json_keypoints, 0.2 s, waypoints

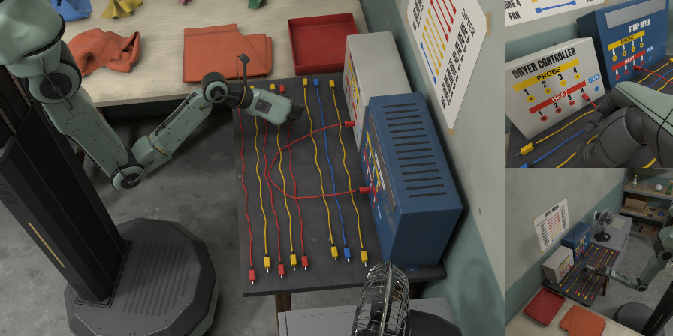R 576 312 74, 42 64 -64, 83 -56 -2, 8, tips 19 37 149, 21 76 150, 8 53 89, -13 49 80. Base. Camera 713 -761 1222, -16 58 -80, 98 17 -7
{"arm": {"points": [524.9, 235.4, 150.6, 564.0, 320.2, 73.9, 587.6, 304.2, 73.5], "thumb": [19.4, 36.7, 148.5], "index": [20.7, 75.8, 150.2], "middle": [8.2, 52.7, 89.4], "ring": [-13.4, 48.7, 79.9]}, "base": [0.0, 0.0, 0.000]}

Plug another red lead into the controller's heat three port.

{"arm": {"points": [489.4, 250.1, 132.6, 486.1, 341.9, 54.1, 514.1, 337.9, 53.4], "thumb": [19.5, 36.4, 148.7], "index": [20.6, 75.6, 150.2], "middle": [8.1, 52.7, 89.5], "ring": [-13.4, 48.7, 79.5]}, "base": [0.5, 0.0, 0.000]}
